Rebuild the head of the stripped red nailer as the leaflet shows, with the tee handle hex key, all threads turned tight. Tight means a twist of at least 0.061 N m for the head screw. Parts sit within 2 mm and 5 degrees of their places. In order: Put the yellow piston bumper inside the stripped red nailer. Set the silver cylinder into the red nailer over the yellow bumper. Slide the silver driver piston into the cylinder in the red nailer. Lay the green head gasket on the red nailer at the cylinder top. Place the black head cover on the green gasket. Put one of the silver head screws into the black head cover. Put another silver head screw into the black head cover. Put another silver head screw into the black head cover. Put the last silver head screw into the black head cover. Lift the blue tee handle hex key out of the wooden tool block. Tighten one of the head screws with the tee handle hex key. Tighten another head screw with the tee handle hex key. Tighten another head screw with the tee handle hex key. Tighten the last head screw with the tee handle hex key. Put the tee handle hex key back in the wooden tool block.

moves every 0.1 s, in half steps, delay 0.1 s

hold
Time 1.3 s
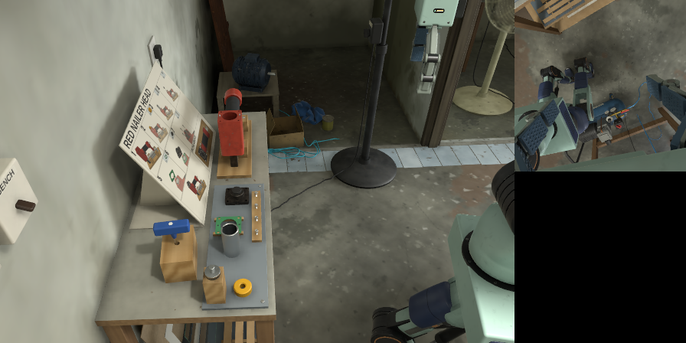C539 R579604459500600500518500598138e625531384

hold
Re514504509
hold
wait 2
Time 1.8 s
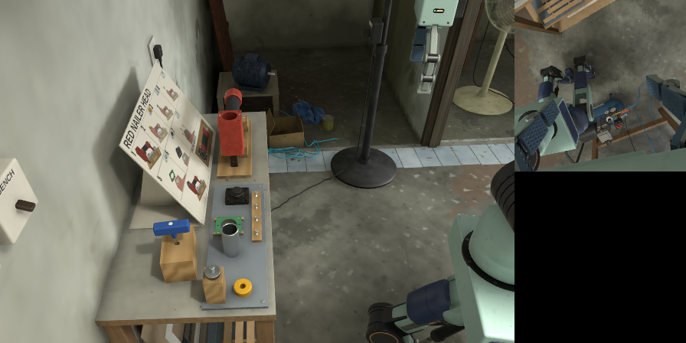C539 R579604459500600500518500598138e627531385

hold
B503497500
B509490500
B516482500
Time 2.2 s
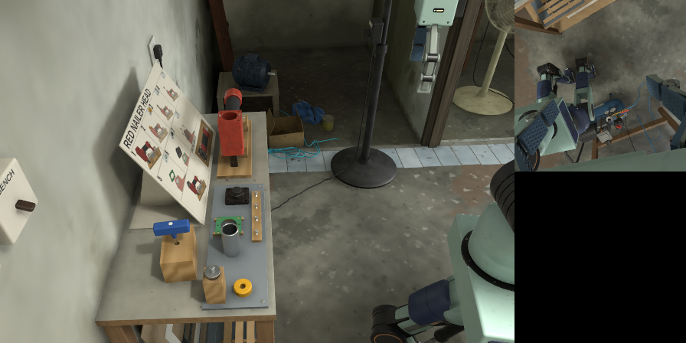C539 R578604460500600500518500598138e626531387

B521475500
B524472501
B524472501
B521475500
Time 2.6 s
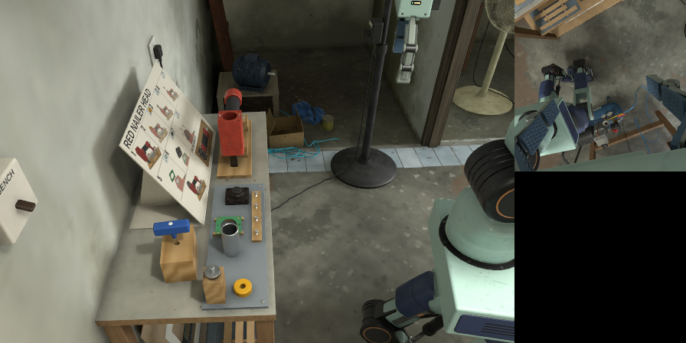C539 R570604474500600500518500598138e618531400

B515481500
B508490500
hold
hold
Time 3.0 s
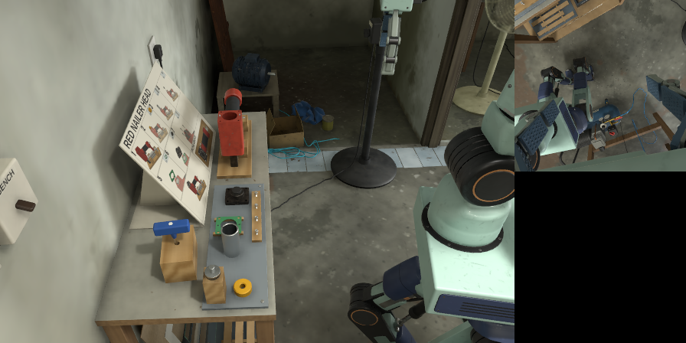C539 R566604480500600500518500598138e615531407

hold
hold
hold
R489508488500500500460
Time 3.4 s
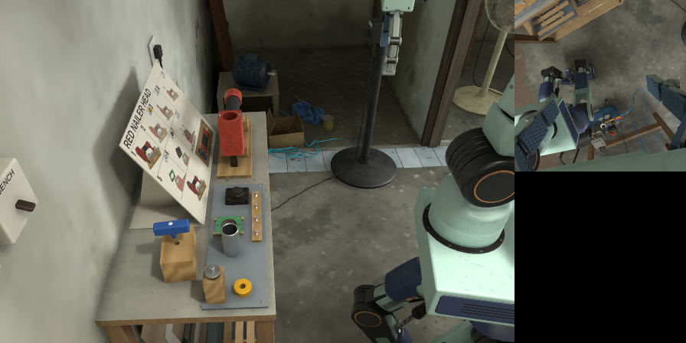C539 R567604480500600500518500598138e615531406

R474520473500500500460
R459532456500500500460
R446542445500498500460
R440546437500498500460
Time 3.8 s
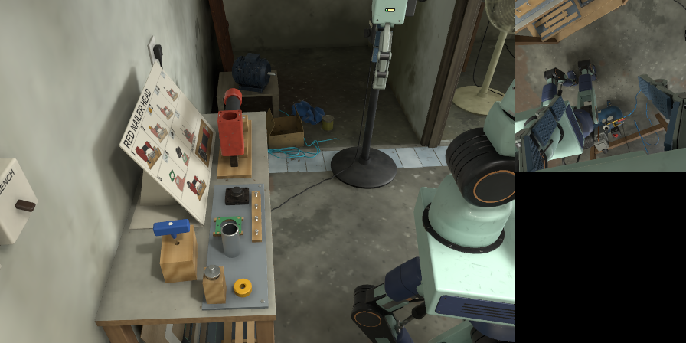C539 R558611471500600500517500598107e616532405

R438548433500498500460
R438548433499498503464
R438548433499498503500
R438546433498498501500
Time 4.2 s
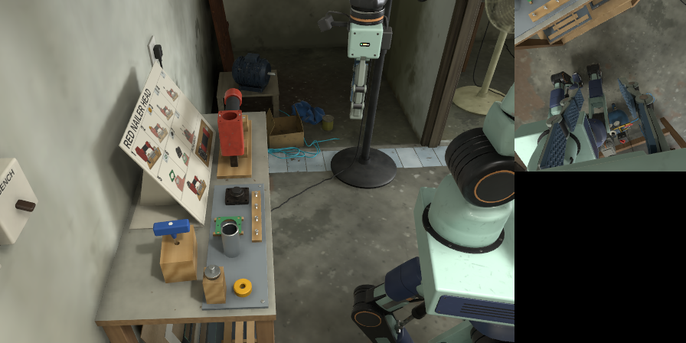C539 R545622456500600501516499599056e613531405

R436546434498496501500
R436548434
R439548435499498503500
R438548433499498503500
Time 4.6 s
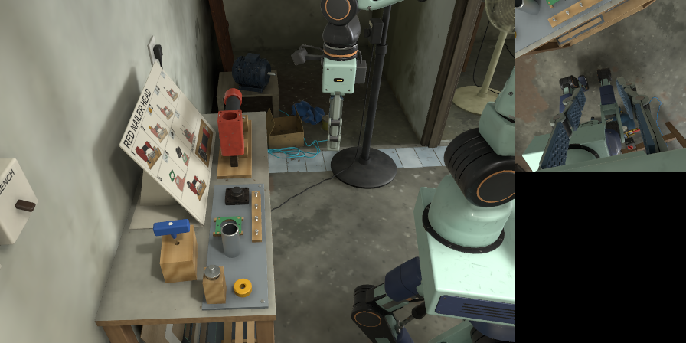C539 R531633441501600500514500599056e604529405

R436548434
R437548436498496501500
R439546435
R436546434499498503500
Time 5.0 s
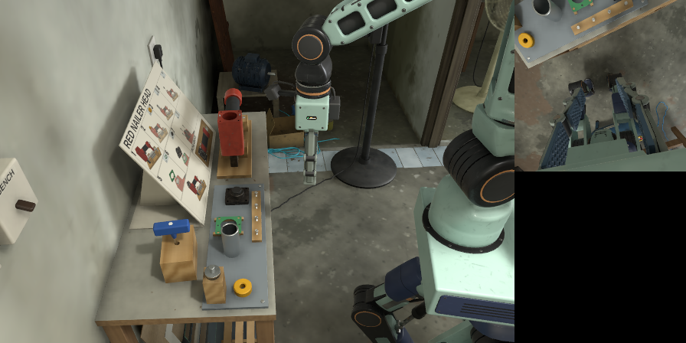C539 R518643427501600500512500599056e589529403

R436548434499498503500
R436548434
R437546436499498503500
R436548434499496503500
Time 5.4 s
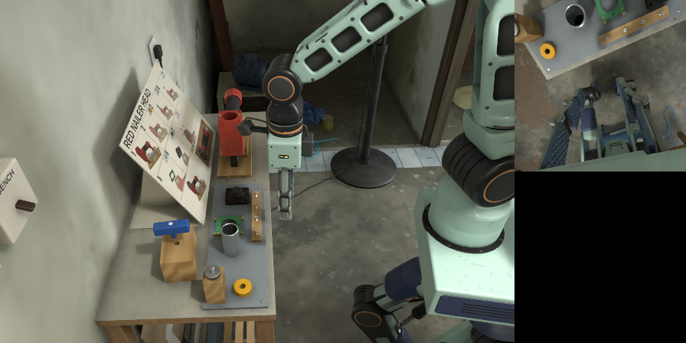C539 R504654412501600500511500599056e572531398

R434546435
R434548435499498503500e428528461
R437548436501496502500
R443544442
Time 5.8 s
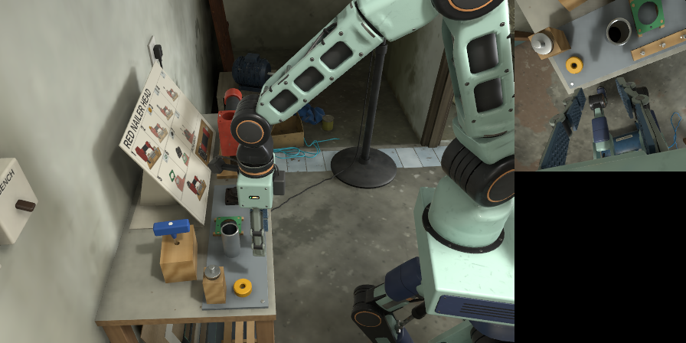C539 R490665397501600501508499600056e556537390

R452540451
R467534467
R483528484
R494516497
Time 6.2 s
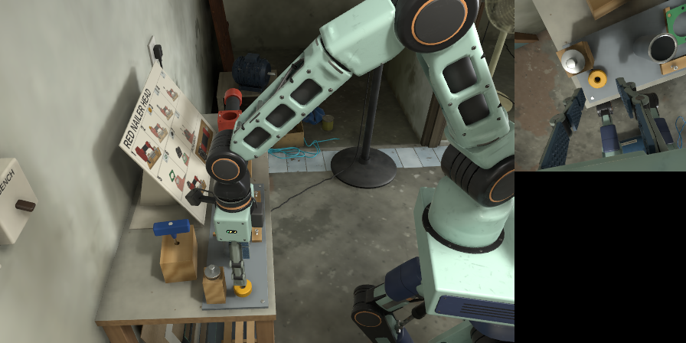C539 R483673389501600501508499600056e547543385

hold
R500500500498500501500
hold
hold
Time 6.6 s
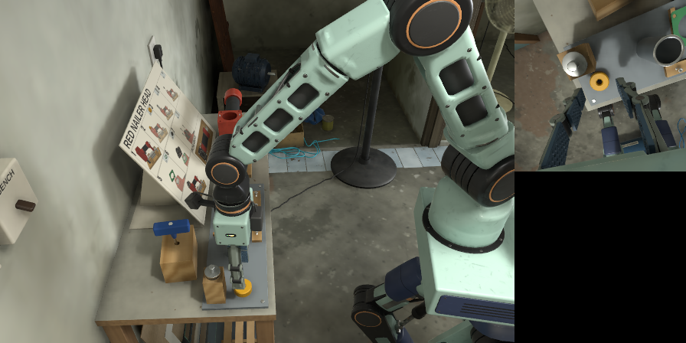C539 R483674389500600500508500600056e547543385

R501516497
R501536497
R499546498
R500546500
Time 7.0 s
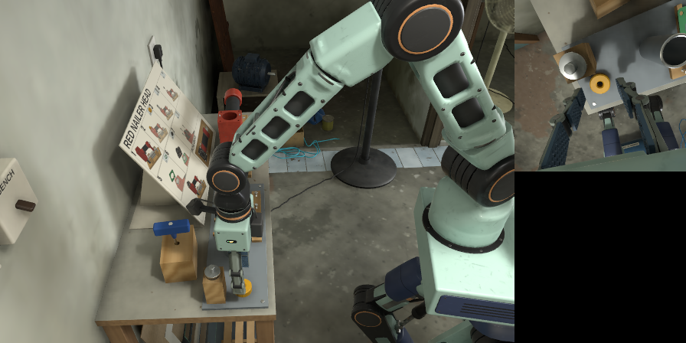C539 R483680389500600500508500600056e543546385

R500534500
R500520500
R502510499
hold
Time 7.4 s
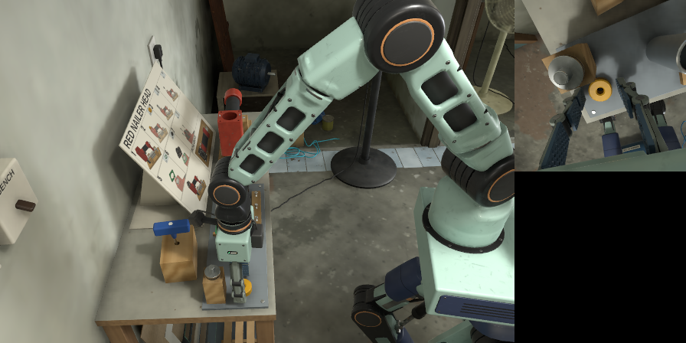C539 R483685389500600500508500600056e540548384

R500500500
R500498500500500500479
hold
R500500500
hold
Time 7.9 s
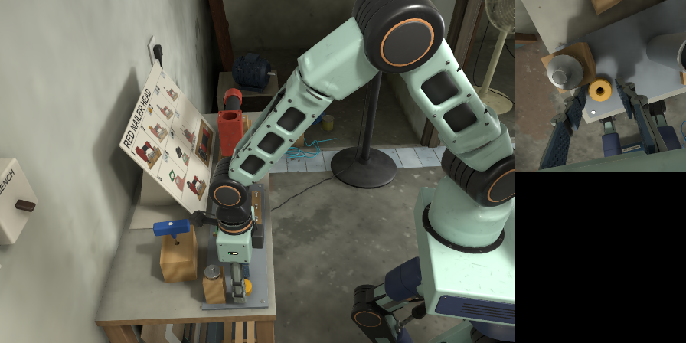C539 R483685389500600500508500600044e540548384

hold
hold
R500500500500500500496
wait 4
R500486500
R500466500
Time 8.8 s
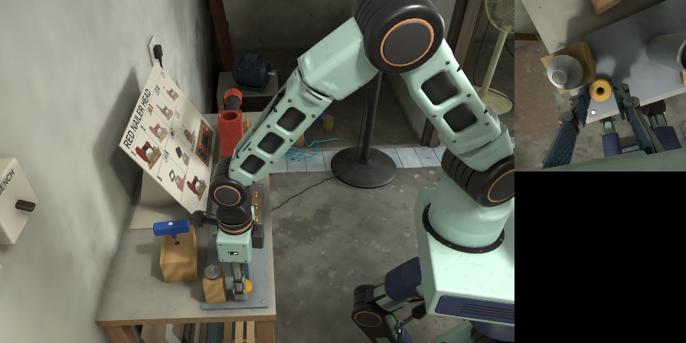C539 R483684389500600500508500600039e540548384

R500438500
R499416503
R499406516500498500500
R498412535
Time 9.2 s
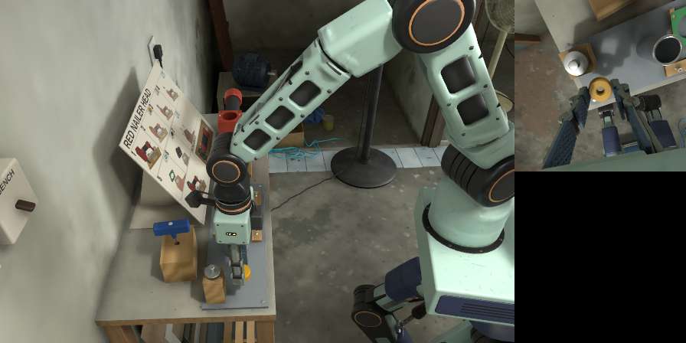C539 R483667390499600500507500600039e551541387

R494434566501498497500
R490458593501498497500
R488470603500496500500
R492470606
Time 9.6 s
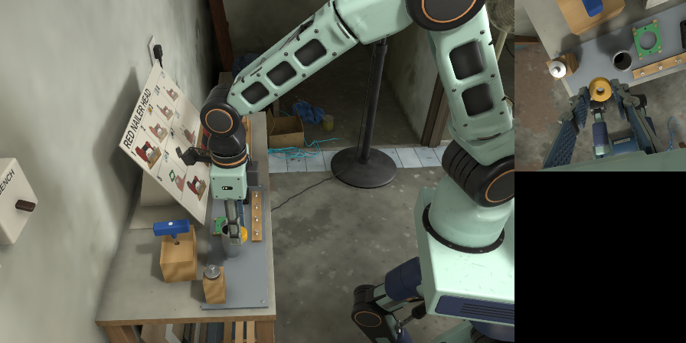C539 R481656408500600500505500600039e554538394

R491468604500498500500
R489468605502498499500
R491470604502498499500
R493470603502496499500e482510525
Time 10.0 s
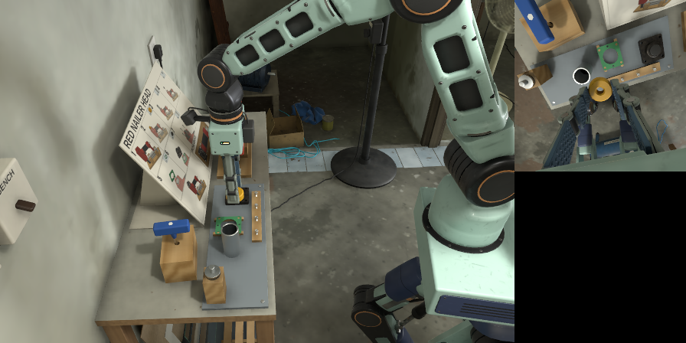C539 R479649431500600500504500600039e551539402

R491468604
R489468605501498502500
R491470604501498502500
R491470604
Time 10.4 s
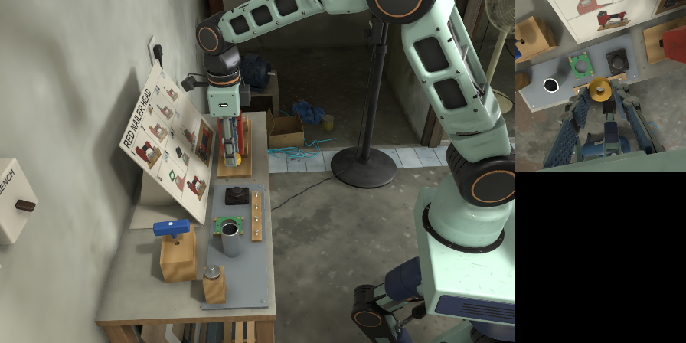C539 R477642454500600500501500600039e547543409

R491470604502498499500
R490470602500496500500
R491474604501496502500
R492482606
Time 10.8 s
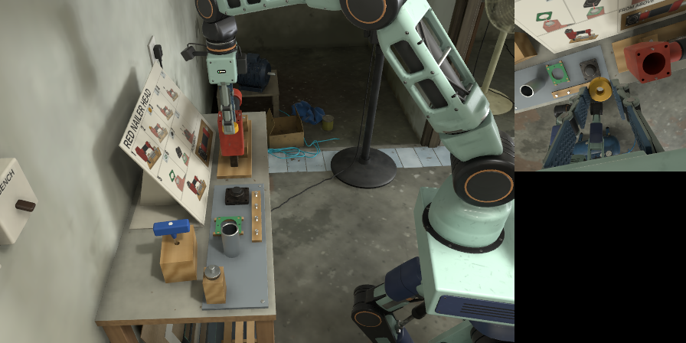C539 R475635477500600499499501600039e540550421

R490490598
R491496586
R495506559
R497514533
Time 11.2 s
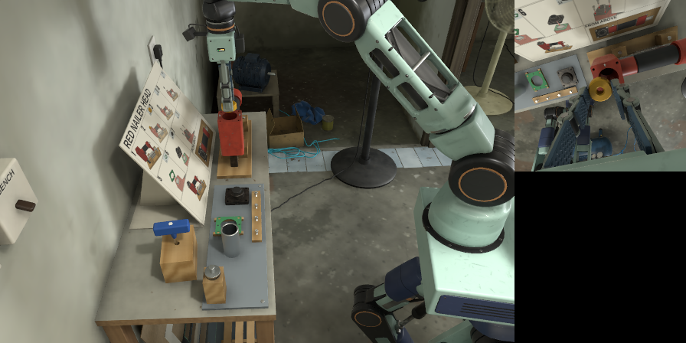C539 R473635495500600499499501600039e535559434

R498512513
R499506503502498499500
R500500500
R500498500500500500500
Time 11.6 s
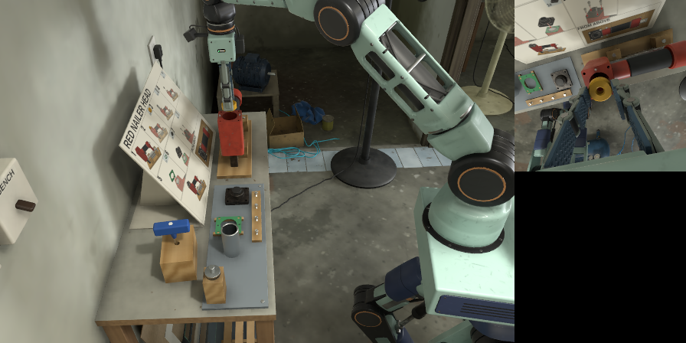C539 R473636497500600500498500600039e535560435

R500500500
R500504500
R500508500
R497508499
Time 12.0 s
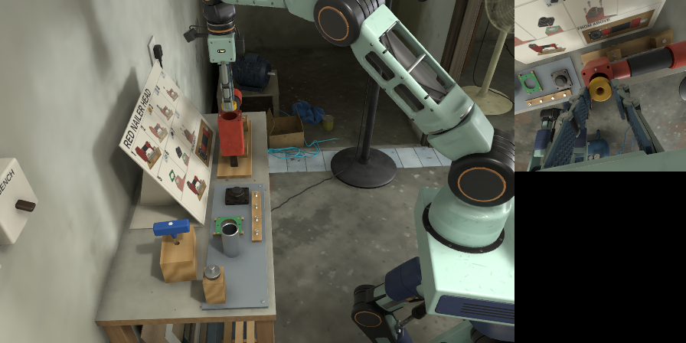C539 R473637497500600500498500600039e534561435

R497508499
R499510498
R500510500
R500510500
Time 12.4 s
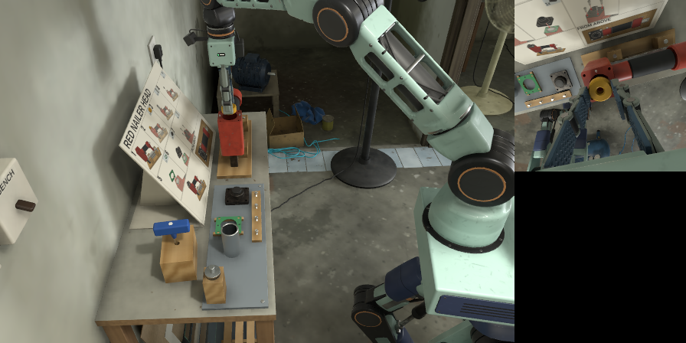C539 R472639497500600500498500600039e534561435

R500510500
R500510500
R500510500
R500512500
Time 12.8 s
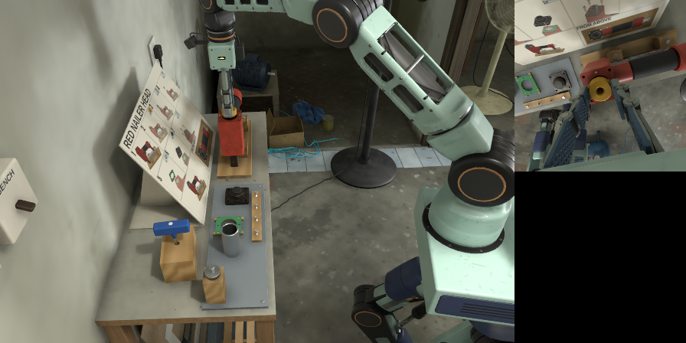C539 R472641497500600500498500600039e534561435

R500512500
R500512500
R500510500
hold
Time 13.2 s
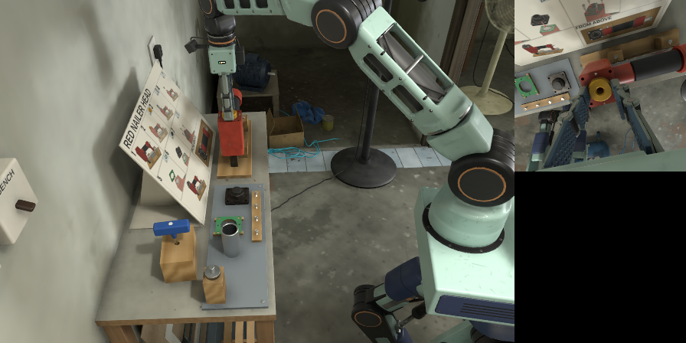C539 R472644497500600500498500600039e533562435

hold
hold
R500500500500500500510
hold
hold
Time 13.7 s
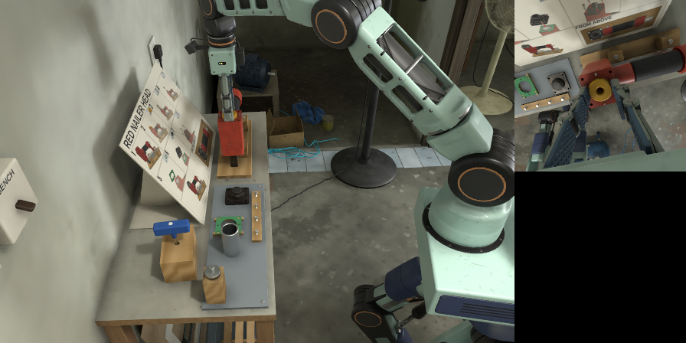C539 R472644497500600500498500600045e533562435

hold
hold
hold
hold
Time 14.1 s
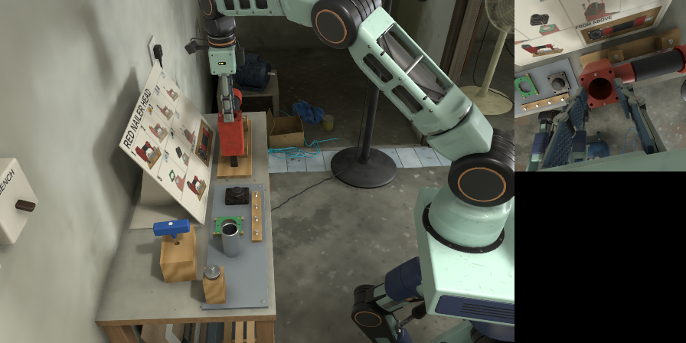C539 R472644497500600500498500600049e533562435

hold
R501482493
R501464479500500500507
R502464447e512466458
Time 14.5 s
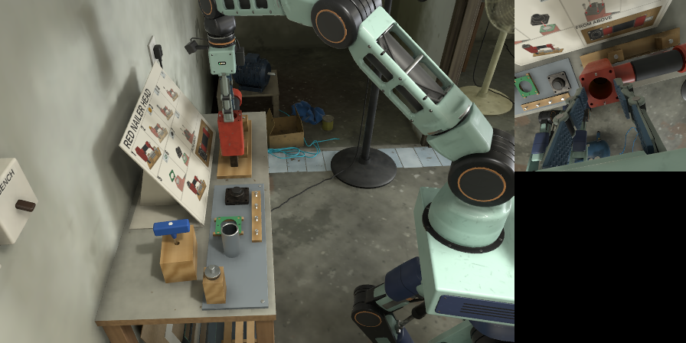C539 R472642496500600500498500600049e534560433

R502478413e519454436
R503492394e525450431
R504502392e527454434
R503514394e526464441
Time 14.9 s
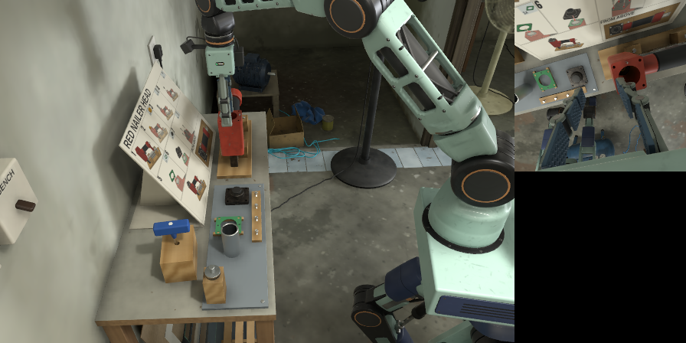C539 R473638477500600501498499600056e540549419

R503524393e524472447
R503532397
R504536399
R503538397
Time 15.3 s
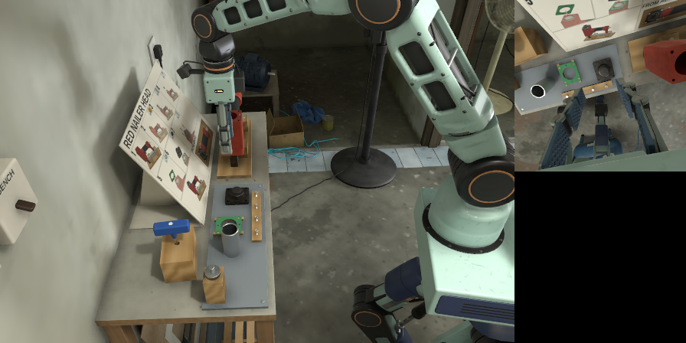C539 R474643454500600501498499600056e545544408

R503538397498498501500
R504538399
R503536402
R501538407
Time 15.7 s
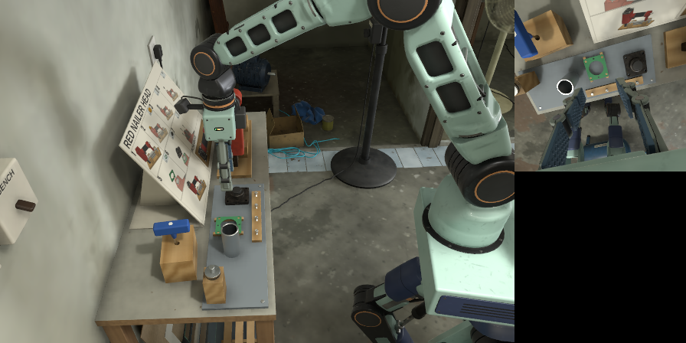C539 R475652431499600500497500600056e548541400

R501536420
R502532447
R502526470
R501516488
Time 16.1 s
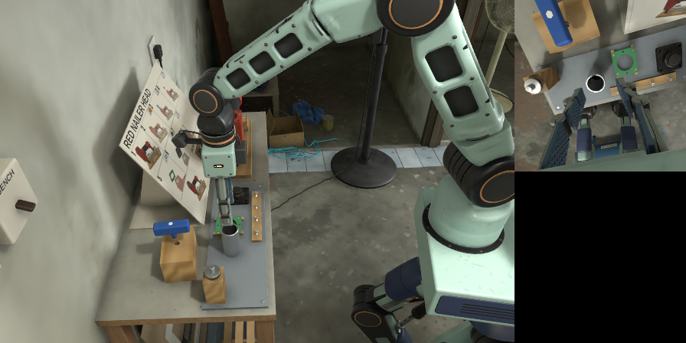C539 R475659416500600500497500600056e547542396

hold
hold
hold
R500514500
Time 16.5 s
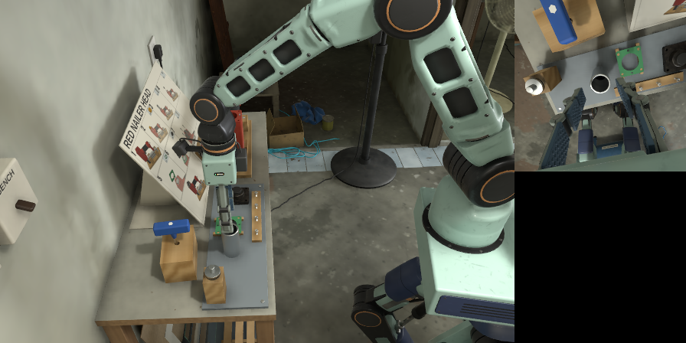C539 R475661416500600500497500600056e546542396

R502528499
R503536501
R500534500
R500528500
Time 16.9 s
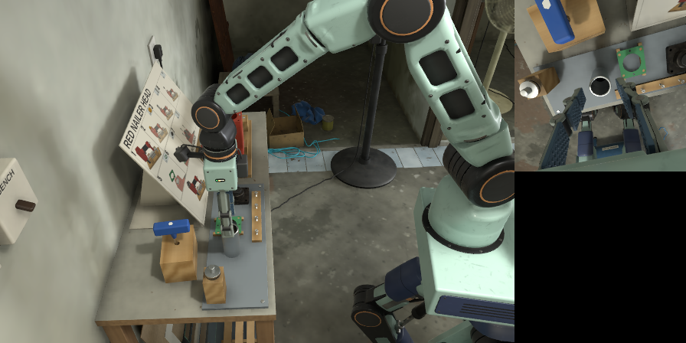C539 R476667416500600500497500600056e543544396

R500516500
R502508499
hold
hold
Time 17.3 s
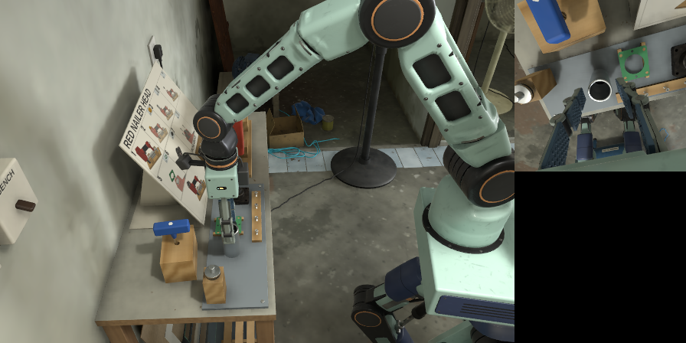C539 R476670415500600500497500600056e542545396

R500498500500500500464
hold
hold
hold
